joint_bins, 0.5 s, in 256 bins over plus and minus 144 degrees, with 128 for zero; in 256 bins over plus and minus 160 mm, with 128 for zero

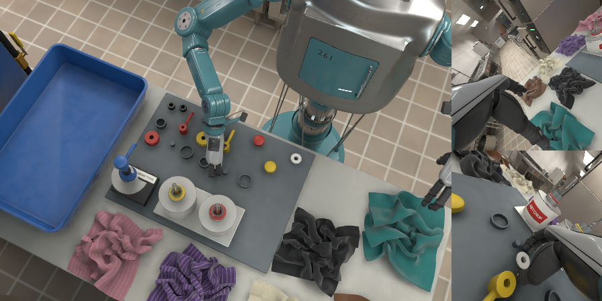R joints 27 49 -46 110 31 -57 33, 456 -228 925, 2 1 -100, 95 30 2, 47, tips 15 16 124, 24 78 125, 6 77 125. L joints 85 80 -54 134 79 -89 52, 380 318 1244, 0 0 -100, -100 0 0, 96, tips 15 12 123, 21 -106 124, 4 -106 125. Torso joints 423. Base. Camera 868 -6 2198, -34 -16 -93, -43 90 0

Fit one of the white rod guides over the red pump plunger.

128 128 128 128 128 128 128 100 128 132 128 128 125 128 129 124 128 128 128 128 128 128 128 128 255 128 128 128 128 128 128 128 128 128 128 128 128 128
